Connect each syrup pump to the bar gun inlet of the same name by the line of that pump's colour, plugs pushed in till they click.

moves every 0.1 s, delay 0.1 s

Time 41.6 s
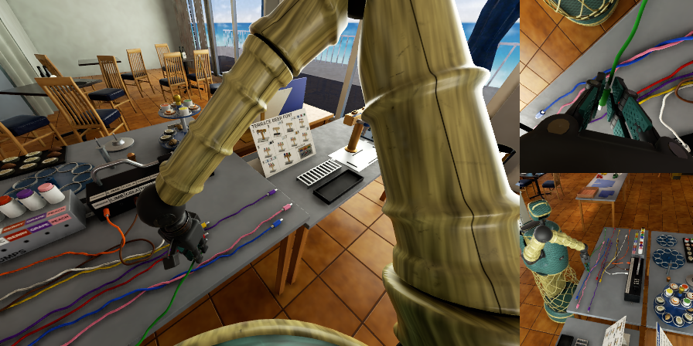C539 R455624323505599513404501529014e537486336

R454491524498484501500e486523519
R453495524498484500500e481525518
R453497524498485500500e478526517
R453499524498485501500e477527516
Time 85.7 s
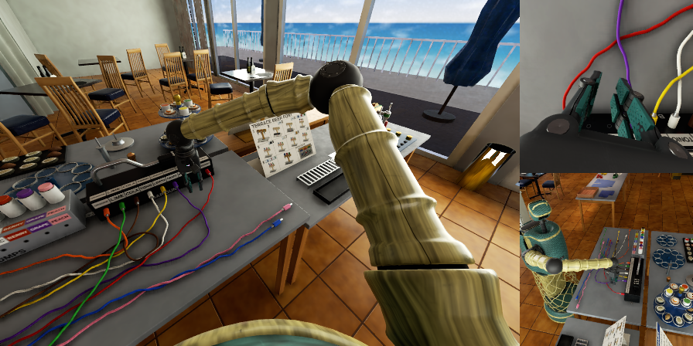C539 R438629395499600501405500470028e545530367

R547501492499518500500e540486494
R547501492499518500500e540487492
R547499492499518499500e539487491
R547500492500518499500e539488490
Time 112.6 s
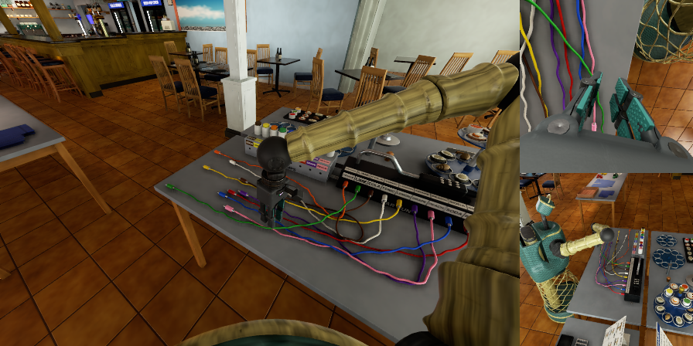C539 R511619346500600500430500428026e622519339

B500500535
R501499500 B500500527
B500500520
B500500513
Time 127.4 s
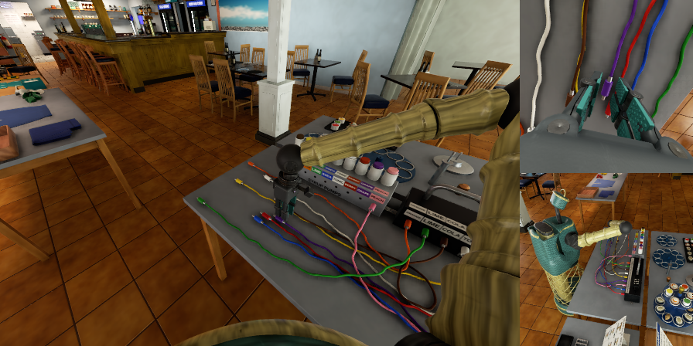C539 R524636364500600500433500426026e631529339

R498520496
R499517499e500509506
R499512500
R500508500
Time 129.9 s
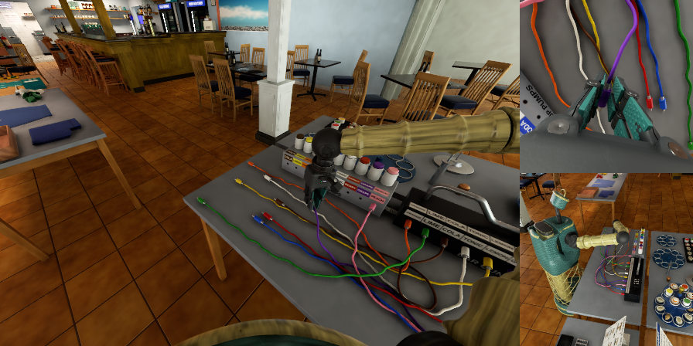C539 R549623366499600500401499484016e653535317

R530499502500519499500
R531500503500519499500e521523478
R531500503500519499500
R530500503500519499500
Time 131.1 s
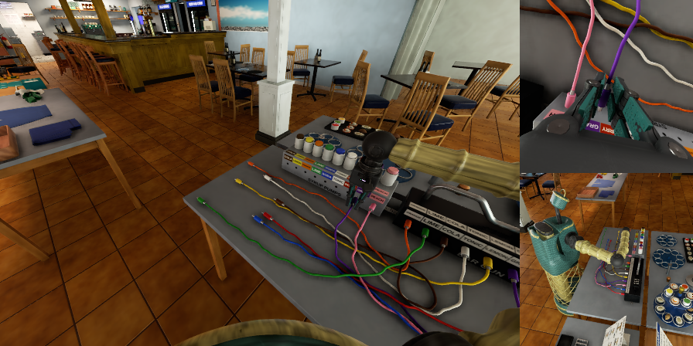C539 R589629370499600500423500564016e676568289

R513519510
R506510507
R501502502
hold
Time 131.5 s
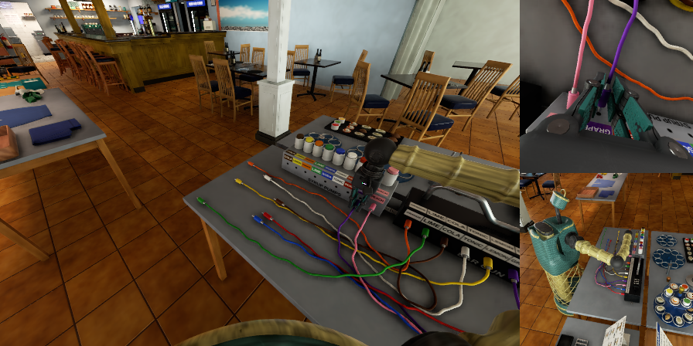C539 R594636374500600500426500568016e677571287

hold
hold
hold
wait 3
R499500501
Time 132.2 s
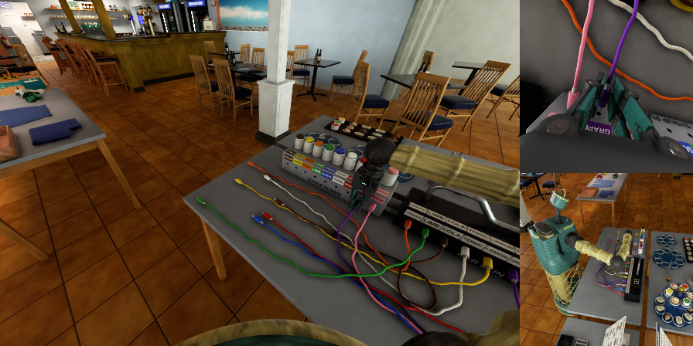C539 R594636374500600500426500568016e677572287

R500500502
R502500503
R503500504
R503500504
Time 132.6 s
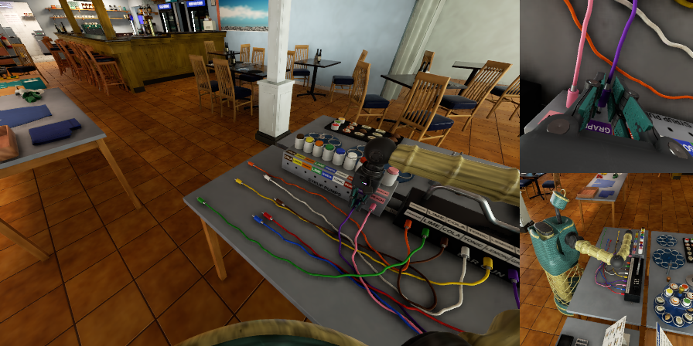C539 R594636375500600500426500568016e677571288

R502499503
R502499503
R503499504
hold
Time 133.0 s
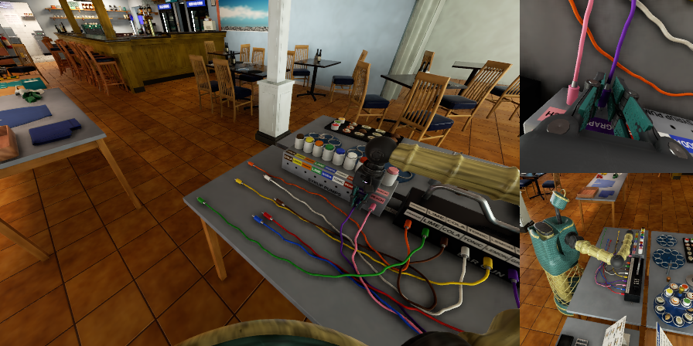C539 R596636377500600499426500568016e676570288

R501499502
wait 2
R501499502
R502499504
R503499505
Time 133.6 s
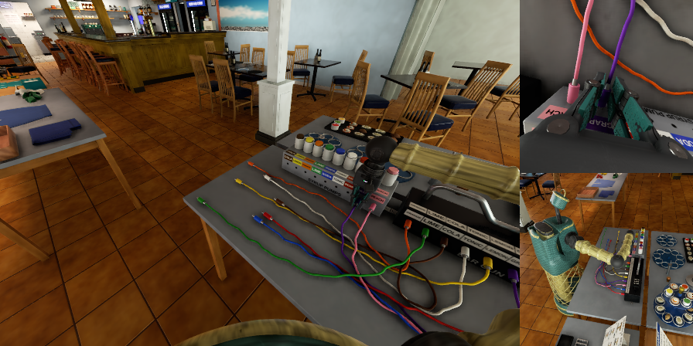C539 R596636377500600499426500568016e676570288

R503499505
R504499505
R505499506
R505499507
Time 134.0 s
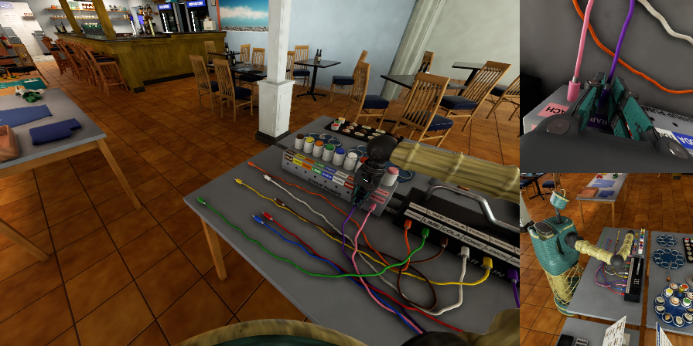C539 R597636378499600499426500568016e676570289

R505500507
R505500507
hold
hold
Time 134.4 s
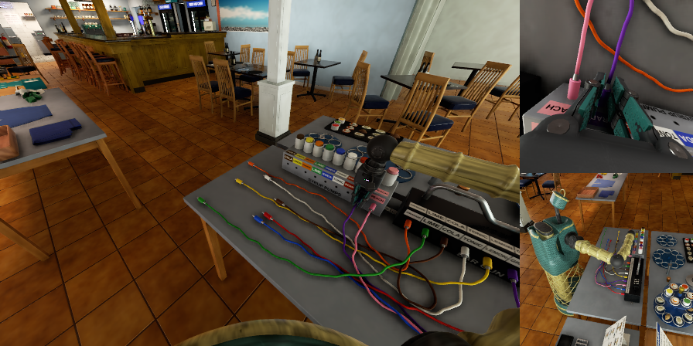C539 R598636379499600498426500567016e677570289

R501499503
R498499500
R498499499
hold
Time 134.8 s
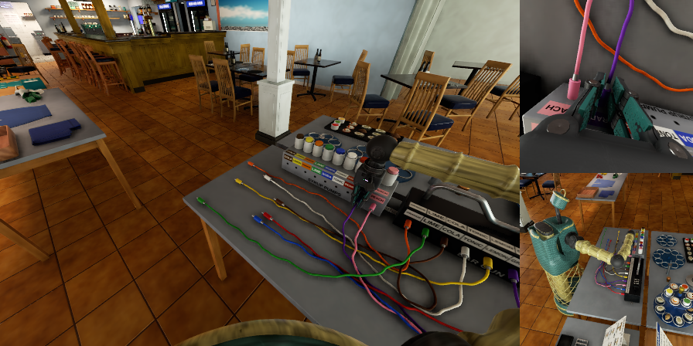C539 R597636378500600499426500568016e676570288

hold
R498499499500500500510
hold
hold
hold
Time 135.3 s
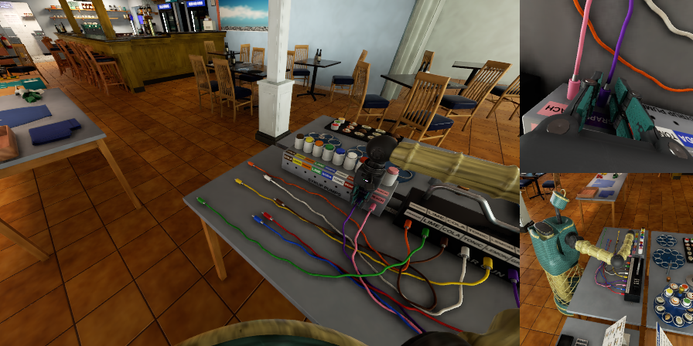C539 R597636378500600500426500568027e676570289

R497494497
R492483492
R483479489500496500500
R474482490500489500500
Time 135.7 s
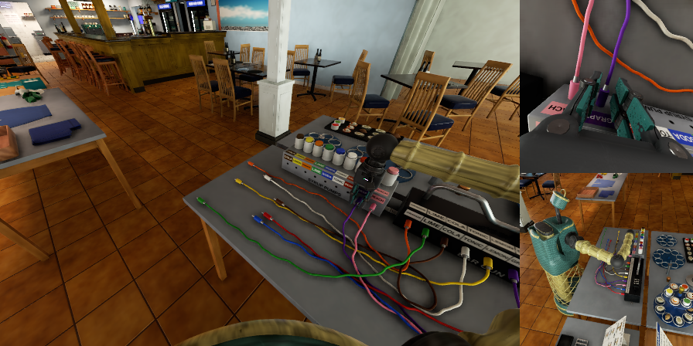C539 R596633377500600500426500568026e676570288

R467489492500483500500e491472516
R464496495500481500500e487469522
R463500497499481500500e484467526
R463501498499481500500
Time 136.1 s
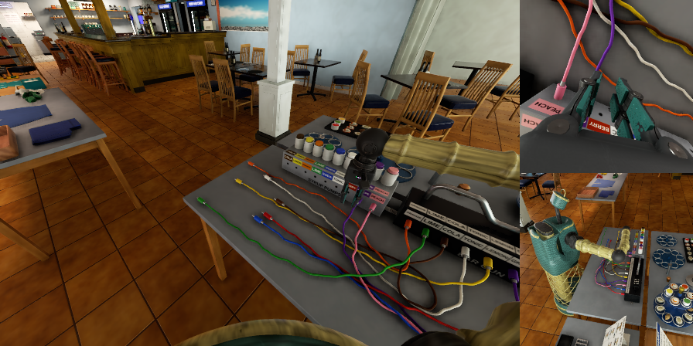C539 R581628373500600500412500547026e670555298

R463501497500481501500
R463500497500481501500
R463500497500482501500
R462501497500481501500
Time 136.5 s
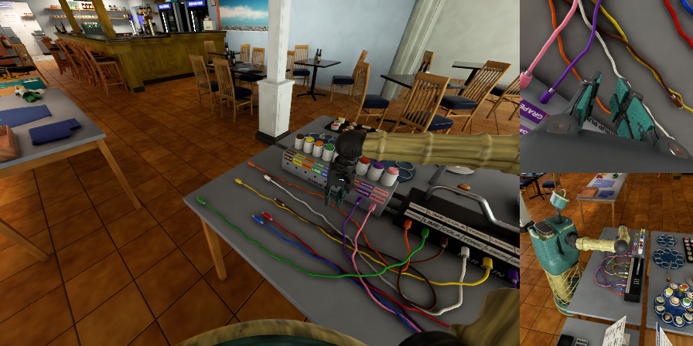C539 R567628372501600500403501523026e663545307

R463501497500481501500e476482526
R463501497500481501500e476485526
R463501497500481501500e474485526
R463501497500481501500e472485525
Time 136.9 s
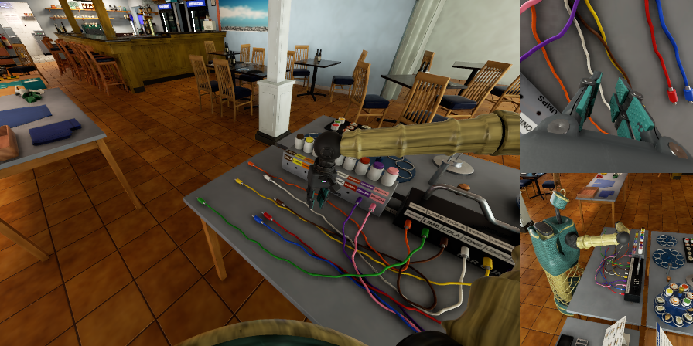C539 R551629371501600500400501494026e652535319

R463501497500481500500e471486525
R463501497500481501500e472489524
R464501497500482501500e471490523
R464501497500482501500e470491523
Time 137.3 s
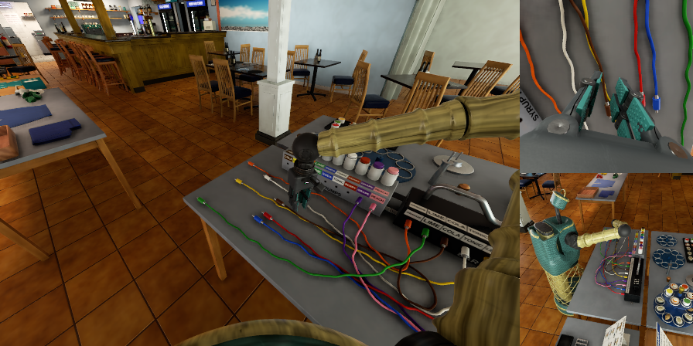C539 R535629370501600500406501466026e639528331

R464502497500481500500e469494523
R464504497500481500500
R469509498500483501500
R478515499500485501500
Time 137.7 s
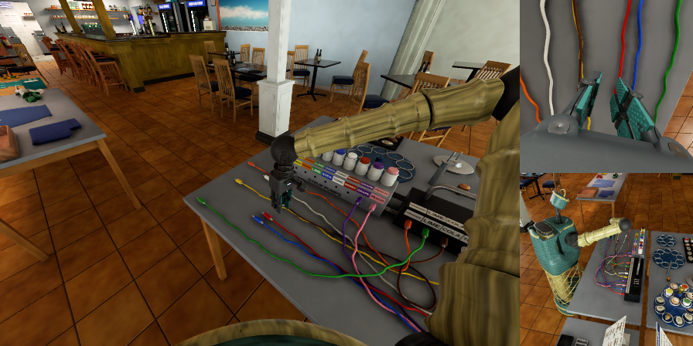C539 R519631368501600500420501441026e624525341

R487514499500489501500
R495506499500495501500
hold
hold
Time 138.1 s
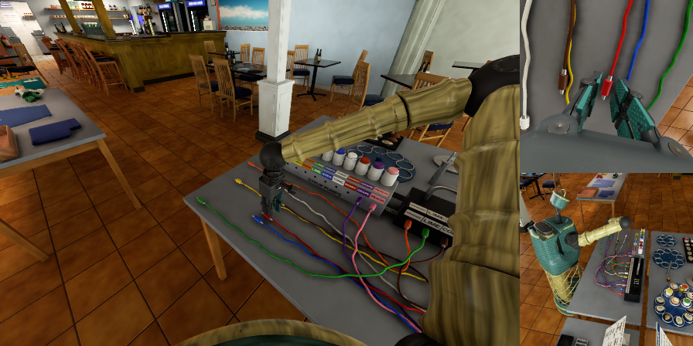C539 R512635368500600500430500428026e618526346

R500500500
hold
hold
R501500500
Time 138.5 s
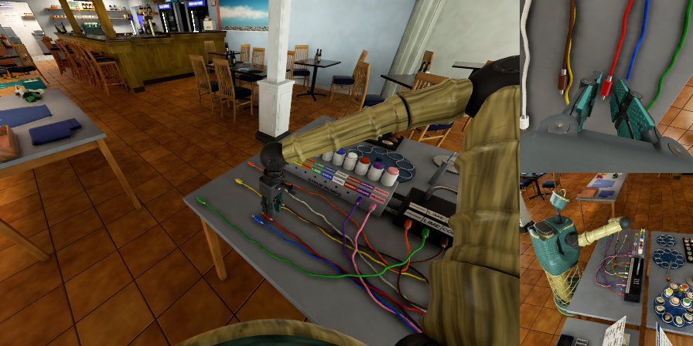C539 R512635368500600500430500428026e618526346

hold
hold
hold
R498507498500500500496e500506504
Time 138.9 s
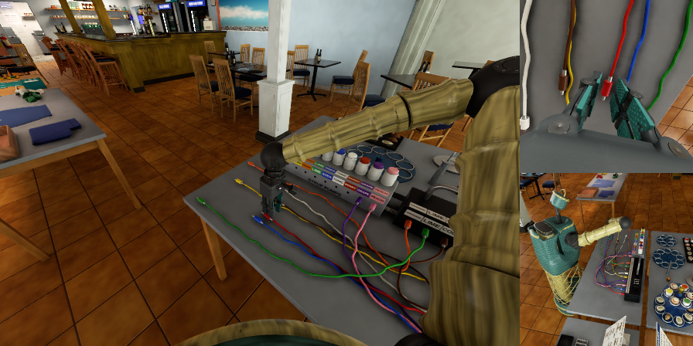C539 R513636368500600500430500428026e618526346

R497515496500499501500
R498518497
R498518498
R498515499
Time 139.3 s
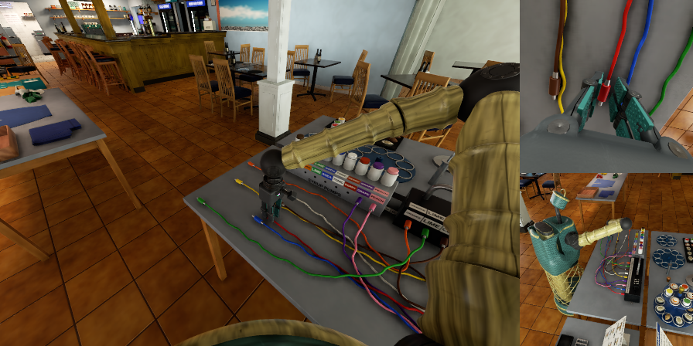C539 R512642367499600500431499428022e617529348

R499512500
R500508500
R500505499e501507502
R500502499500500501500e503506500
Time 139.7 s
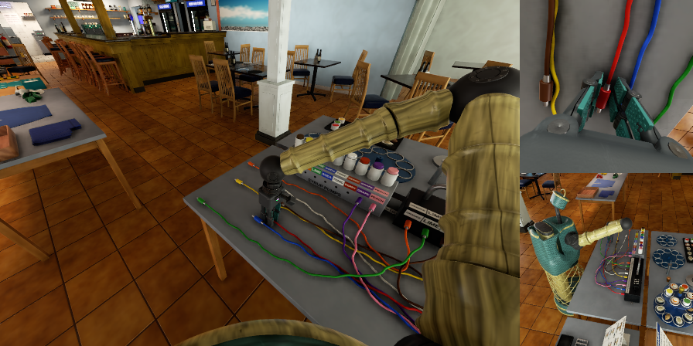C539 R512647367499600500431499428022e615531350

R500501500500500501477
hold
hold
hold
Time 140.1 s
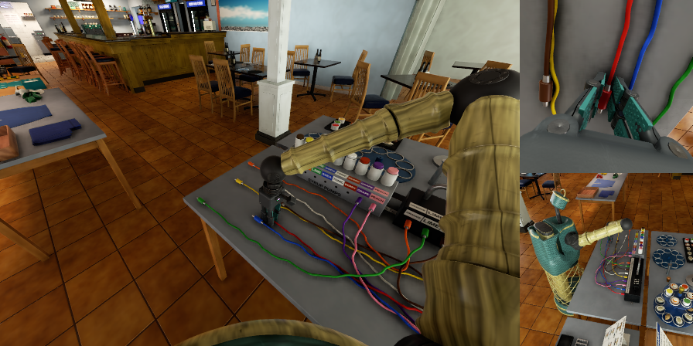C539 R512647367499600500431499428016e616532350

hold
hold
R502489500
R505477500499502500500
R510470501500508500500e516488484
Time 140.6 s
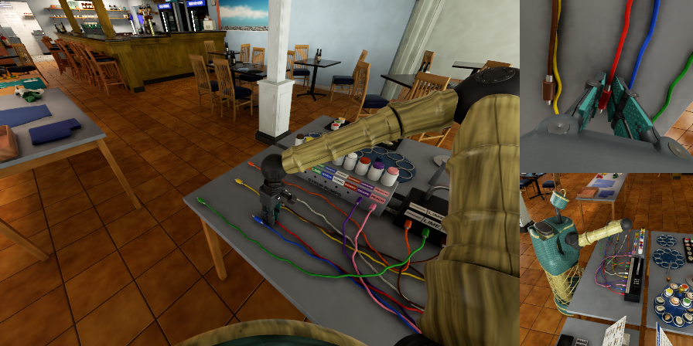C539 R512644367498600500431499428016e617531349

R515471503500515499500e519491483
R519474504499518499500e522492481
R521478504500519499500e523493480
R525482504500519499500e524497479
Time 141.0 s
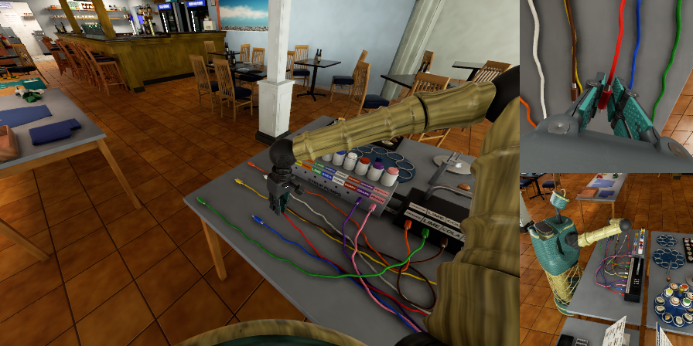C539 R521631368498600500414499449016e628526339

R528486504500518499500e525500479
R530490505500518499500e525503479
R530492505500518499500e524505480
R530494505500519499500
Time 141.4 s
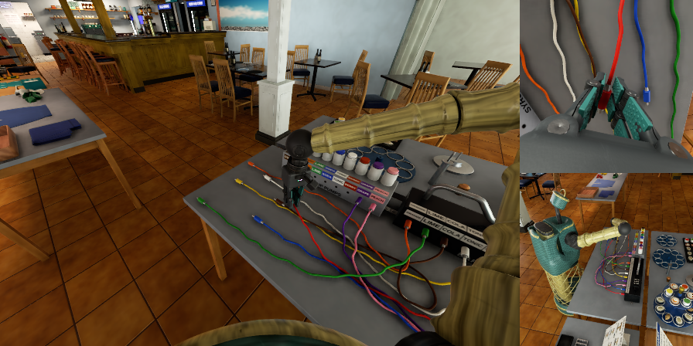C539 R532626370499600500404499471016e636527332

R531496506500519500500
R532498506500519500500
R532499505500518499500e522512480
R531500505500518499500e521514481
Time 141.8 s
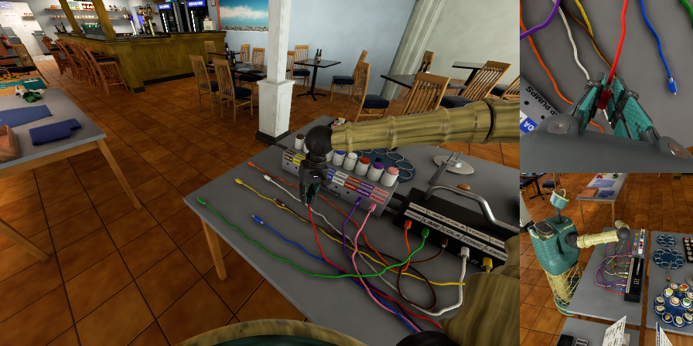C539 R546625373498600500400498500016e648531322

R531500506500519499500e520515481
R531500506500519499500e519515481
R531501505499518499500e518516482
R531502505500518499500
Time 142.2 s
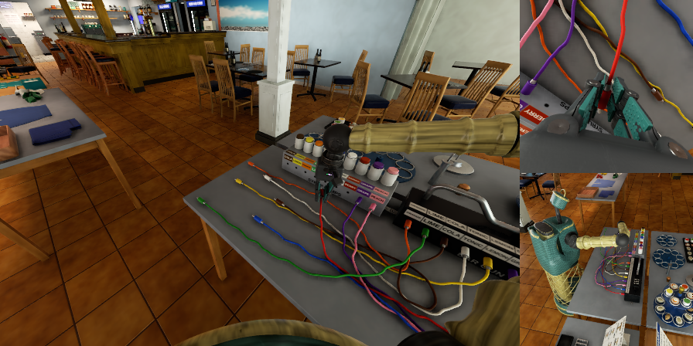C539 R560625375499600500404499528016e657537313

R531504505500518499500
R530506505500518499500
R529509506500519499500
R526515507500517499500
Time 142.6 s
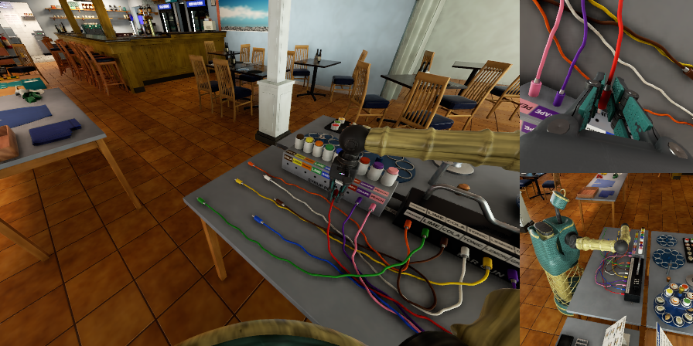C539 R575628378499600500418500557016e666548303

R523519509500514499500e508518493
R519521510500509499500
R513518510
R506510506
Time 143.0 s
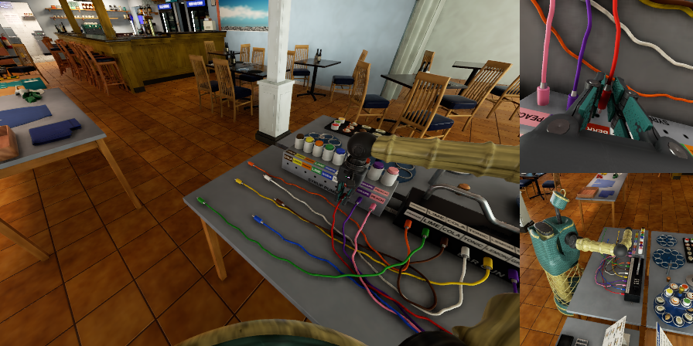C539 R583636382500600499427500568016e668553301

hold
hold
hold
hold
hold
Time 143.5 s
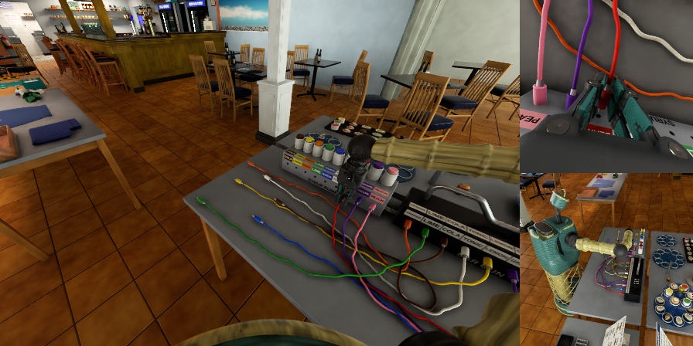C539 R584637383500600500426500568016e668553301

hold
R499499500
hold
R499499500
hold
R500499500
R501500502
R502500503
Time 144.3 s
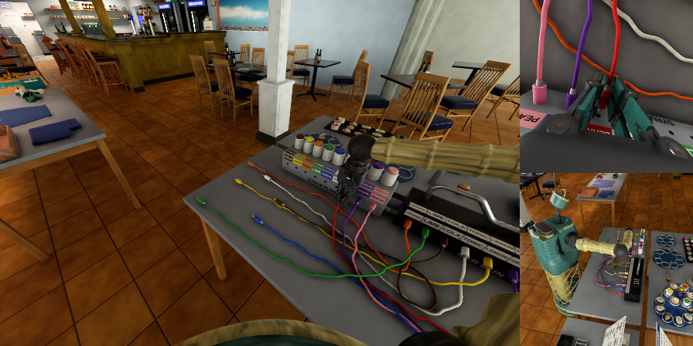C539 R585637383500600500426500568016e668553302

R503500504
R503499504
R503499504
R503500503
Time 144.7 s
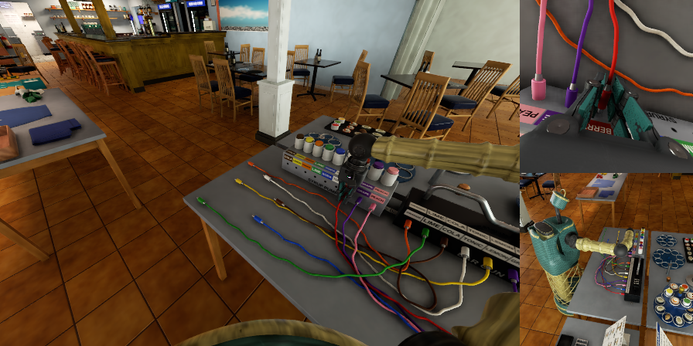C539 R586637385500600499426500568016e668553302

R503499504
R503499505
R504499506
R504499505
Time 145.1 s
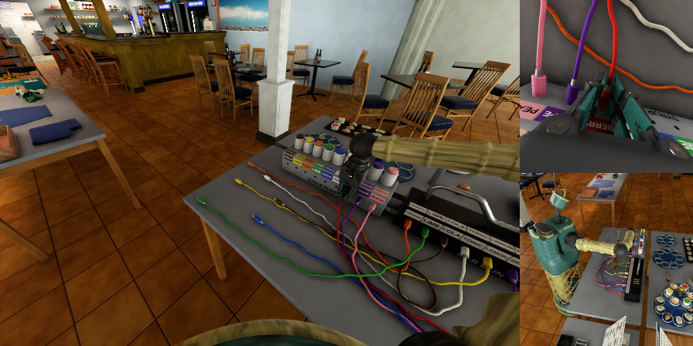C539 R587637386500600499426501568016e668553302

R505500506
R506500507
R506500508
R505500507
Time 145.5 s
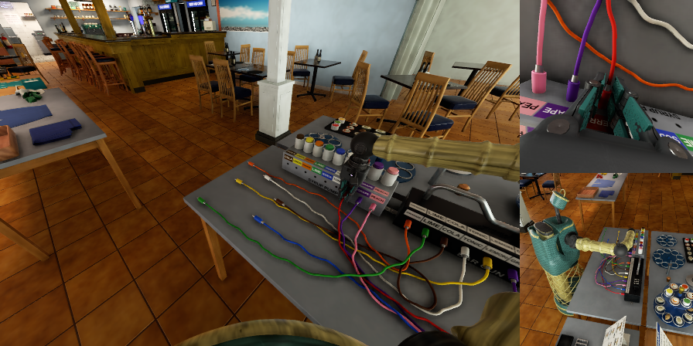C539 R589637387499600499426500568016e668553302

hold
hold
R502500503
R499500500
R498499499
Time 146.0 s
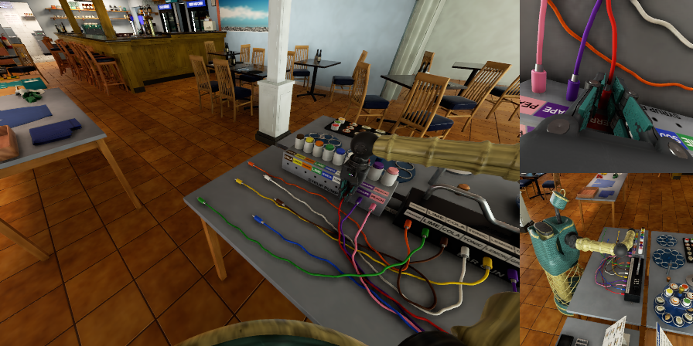C539 R589637387499600499426500568016e668553302

hold
R499499499
hold
R499499499500500500510
hold
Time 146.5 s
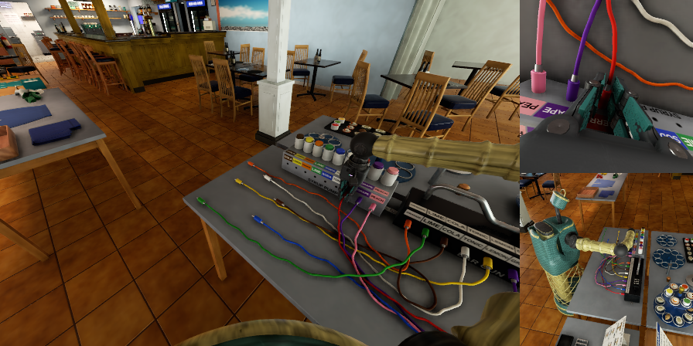C539 R588637387500600500426500568016e668552302

hold
hold
R499498499
R494489495
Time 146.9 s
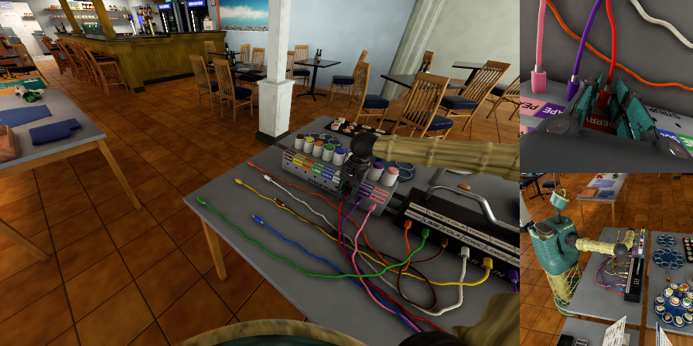C539 R588637387500600500426500568026e668552302

R488481492500499500500
R479480497500493500500
R472484506500487500500e484479520
R468492514500483500500
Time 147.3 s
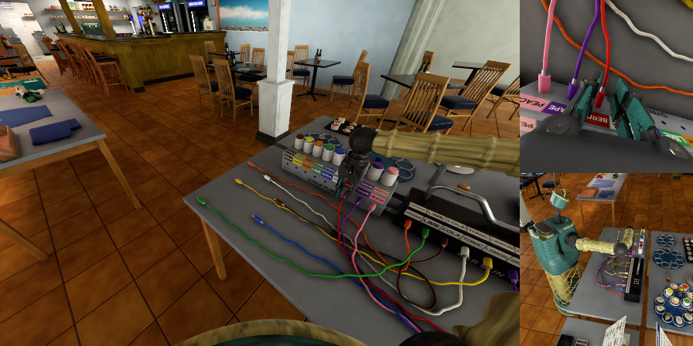C539 R583631385500600500423500564026e666549303

R468499517500482500500
R468500518500482500500
R468500519500482501500
R468500519500482501500
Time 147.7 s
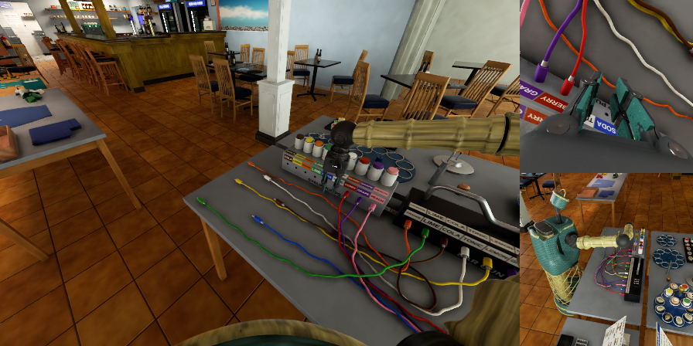C539 R568629393501600500408501539026e652536319

R469500519500481501500e473491528
R469500519500481500500e474495527
R468501519501482500500
R468500519501482501500
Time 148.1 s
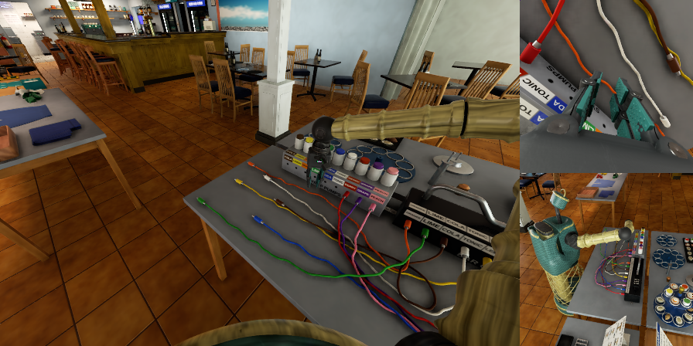C539 R556630401501600499401501515026e643533329

R468499519500482501500
R469500518500482500500
R468501518500482500500e473501522
R469501519501482501500e474504521
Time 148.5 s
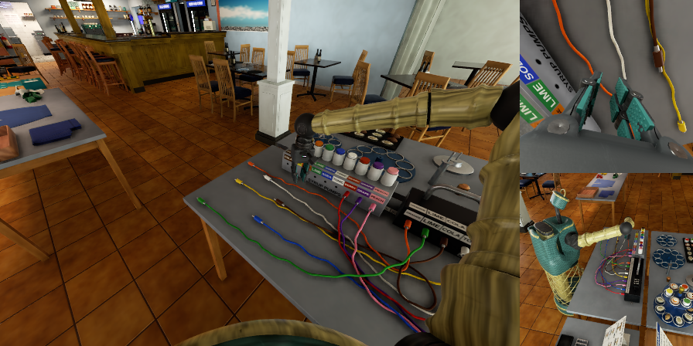C539 R542630409500600499401500487026e630530340

R469500519501482501500e473503520
R469500518500482500500e472503520
R468501518500482500500
R468503519501482501500
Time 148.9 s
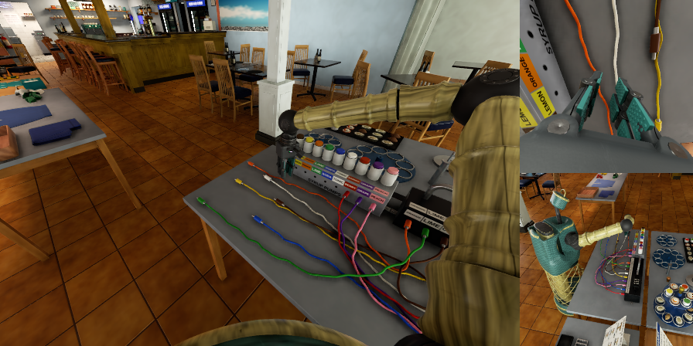C539 R529630418501600499408500460026e617532349

R471506518501483501500
R478511513500485500500
R485515508500487500500e487513511
R493511504
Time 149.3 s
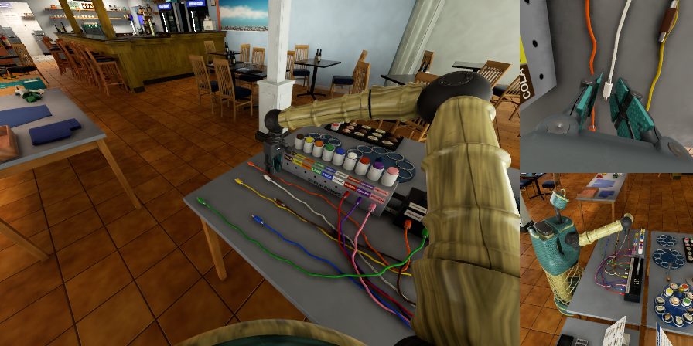C539 R516633425501600499422500438026e605534357

R499504501501498500500
R500499499
hold
hold
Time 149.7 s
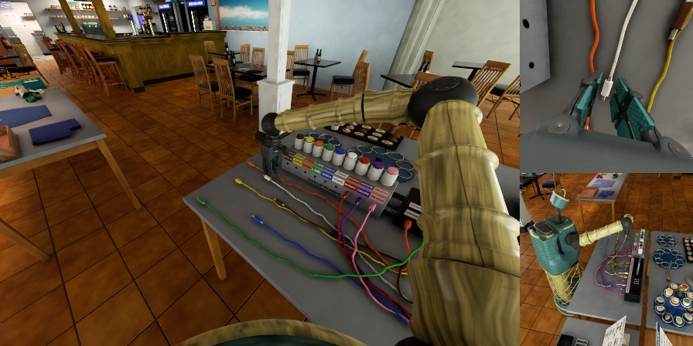C539 R515636427501600500426500433026e603537359

hold
hold
R500499500
hold
hold
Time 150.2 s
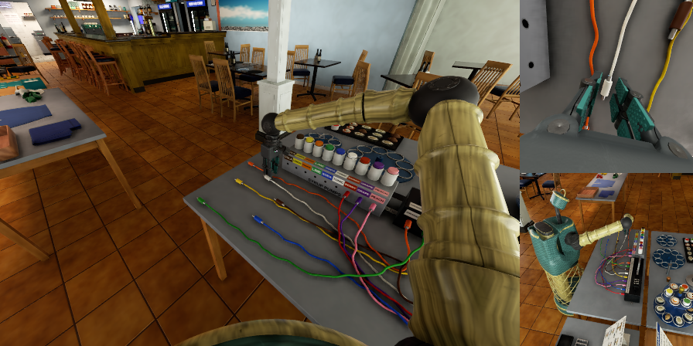C539 R515635427501600500426500433026e604537358

R500500500
hold
R499504498500500501496
R498513496500499502500
R498519496
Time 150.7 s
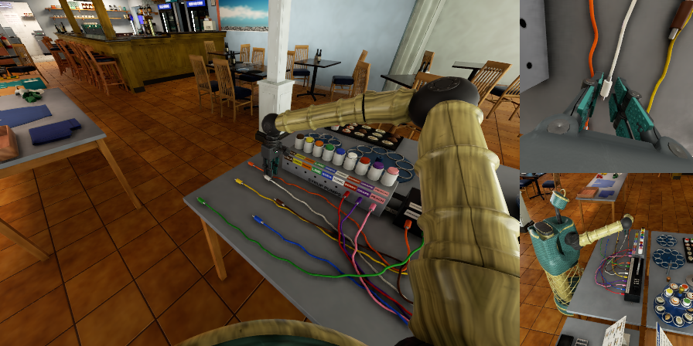C539 R515637426499600500426500433022e604537359

R498519497
R498515499
R500509499e501507502
R500505500
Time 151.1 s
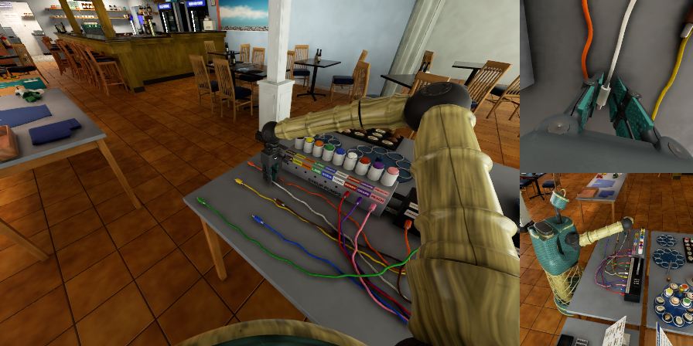C539 R514644425499600500427499432022e603540360

hold
hold
R499499499500500500478
hold
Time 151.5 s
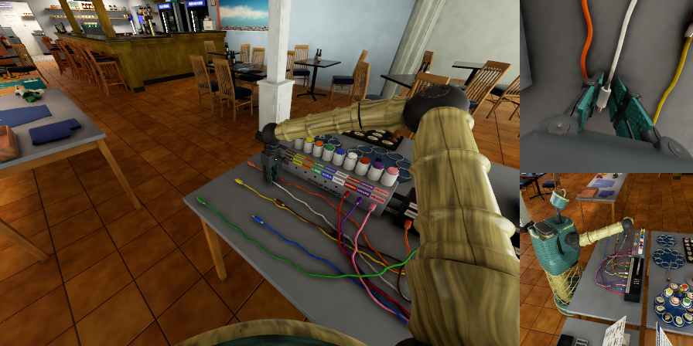C539 R514645425499600500426499432022e604541360

hold
R500500500
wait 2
R502488498
R504476497500502500500
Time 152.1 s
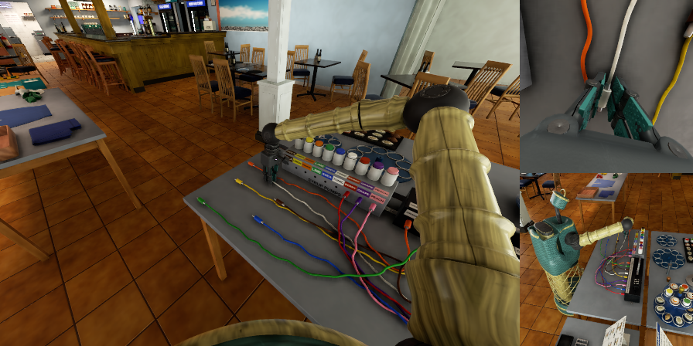C539 R514645425499600500426499432016e604541360

R508470494500508500500e511486490
R512471492500514500500e515487488
R516474490499517500500
R518477487499518499500
